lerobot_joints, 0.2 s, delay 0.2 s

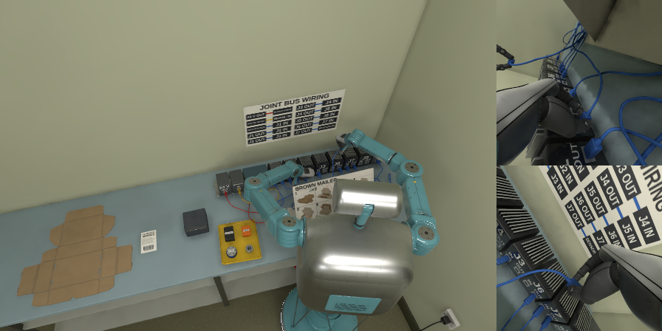R joints 96 10 -91 59 63 -60 24, 668 -54 218, 11 -22 -97, 89 46 0, 4, tips 16 33 124, 17 59 125, 6 45 63. L joints 76 36 -94 80 79 -29 -33, 582 132 49, 34 8 -94, -30 95 -3, 3, tips 17 -34 124, 16 -59 125, 7 -45 62. Torso joints 352. Base. Camera -504 288 1492, 62 10 -78, 9 -99 -5
{"right_j1.pos": 95.8, "right_j2.pos": 9.7, "right_j3.pos": -91.2, "right_j4.pos": 58.5, "right_j5.pos": 63.5, "right_j6.pos": -59.9, "right_j7.pos": 24.2, "right_grip.pos": 4, "right_thumb_x.pos": 16.4, "right_thumb_y.pos": 33.5, "right_thumb_z.pos": 123.9, "right_index_x.pos": 16.7, "right_index_y.pos": 58.8, "right_index_z.pos": 124.6, "right_middle_x.pos": 6.3, "right_middle_y.pos": 45.3, "right_middle_z.pos": 62.8, "left_j1.pos": 76.2, "left_j2.pos": 36.0, "left_j3.pos": -94.3, "left_j4.pos": 80.4, "left_j5.pos": 78.9, "left_j6.pos": -29.4, "left_j7.pos": -33.4, "left_grip.pos": 3, "left_thumb_x.pos": 16.5, "left_thumb_y.pos": -34.4, "left_thumb_z.pos": 124.4, "left_index_x.pos": 15.6, "left_index_y.pos": -59.4, "left_index_z.pos": 125.2, "left_middle_x.pos": 6.8, "left_middle_y.pos": -45.1, "left_middle_z.pos": 62.2, "t1.pos": 352.2, "forward.pos": 0.0, "left.pos": 0.0, "turn_left.pos": 0.0}

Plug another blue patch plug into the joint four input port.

{"right_j1.pos": 95.7, "right_j2.pos": 9.5, "right_j3.pos": -91.2, "right_j4.pos": 58.0, "right_j5.pos": 63.6, "right_j6.pos": -59.9, "right_j7.pos": 23.9, "right_grip.pos": 0, "right_thumb_x.pos": 17.7, "right_thumb_y.pos": 49.4, "right_thumb_z.pos": 118.4, "right_index_x.pos": 18.8, "right_index_y.pos": 43.7, "right_index_z.pos": 118.5, "right_middle_x.pos": 6.2, "right_middle_y.pos": 45.0, "right_middle_z.pos": 62.9, "left_j1.pos": 76.2, "left_j2.pos": 36.0, "left_j3.pos": -94.3, "left_j4.pos": 79.4, "left_j5.pos": 79.3, "left_j6.pos": -29.2, "left_j7.pos": -34.2, "left_grip.pos": 0, "left_thumb_x.pos": 16.8, "left_thumb_y.pos": -52.4, "left_thumb_z.pos": 118.3, "left_index_x.pos": 18.7, "left_index_y.pos": -41.7, "left_index_z.pos": 118.2, "left_middle_x.pos": 6.8, "left_middle_y.pos": -45.2, "left_middle_z.pos": 62.2, "t1.pos": 352.2, "forward.pos": 0.0, "left.pos": 0.0, "turn_left.pos": 0.0}
